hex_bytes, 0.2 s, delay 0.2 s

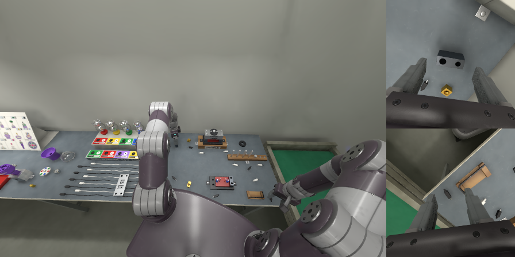R 426 739 157, -1 100 0, -84 -1 55, 50. L -135 789 578, 0 100 -1, -24 1 97, 84. Base. Camera 869, 0 76 65, 100 0 0

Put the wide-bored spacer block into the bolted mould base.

80080080080080080076C7FF7FD8768088007E33C9800800800
